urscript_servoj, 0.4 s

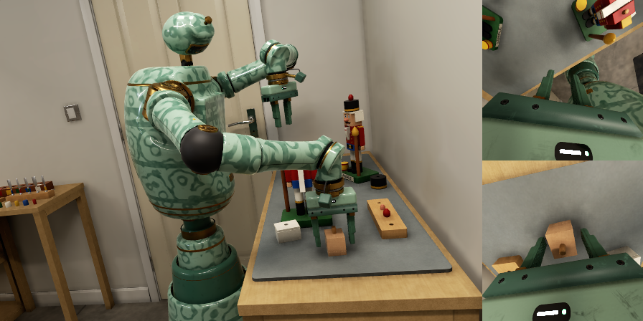R joints 70 60 -82 99 101 -90 153, 460 -340 840, 0 1 -100, -100 -7 0, 68. L joints 112 14 -87 113 141 -110 88, 350 1 1087, 0 0 -100, -72 -70 0, 33. Torso joints 328. Base. Camera 434 -1159 1255, -20 95 -23, 97 17 -15
servoj([1.2141, 1.0444, -1.4368, 1.7219, 1.7543, -1.5763, 2.6652]) # right
rq_move(97) # right
servoj([1.9527, 0.2479, -1.5241, 1.9648, 2.4588, -1.9187, 1.5441]) # left
rq_move(177) # left
set_torso([0.328])
set_base([0.000, 0.000, 0.0000])

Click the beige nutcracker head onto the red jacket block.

servoj([1.2145, 1.0424, -1.4372, 1.7197, 1.7562, -1.5781, 2.6650]) # right
rq_move(182) # right
